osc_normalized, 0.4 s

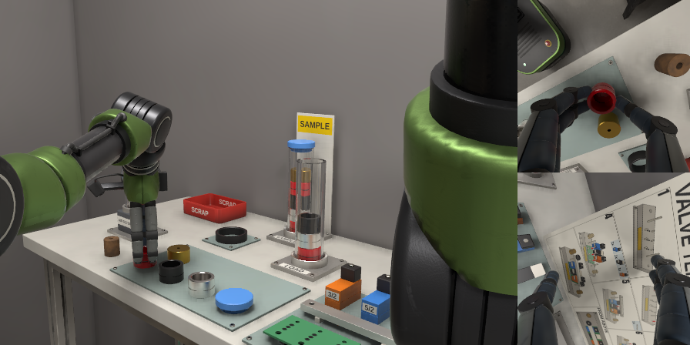R 618 -92 173, 72 10 -69, 69 -28 67, 126, tips 0 -75 146, 12 74 147, -12 74 147. L 482 396 33, 0 0 -100, 64 77 0, 30, tips 0 23 144, 12 -24 146, -12 -25 146. Camera -72 -238 335, 80 57 -20, 58 -81 0

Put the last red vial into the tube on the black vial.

[0.000, 0.000, 0.000, 0.000, 0.000, 0.000, -1.00, 0.000, 0.000, 0.000, 0.000, 0.000, 0.000, 0.000, 0.000, 0.000, 0.154, -0.196, 0.388, 0.000, 0.000, 0.000, 0.76, 0.000, 0.000, 0.000, 0.000, 0.000, 0.000, 0.000, 0.000, 0.000]
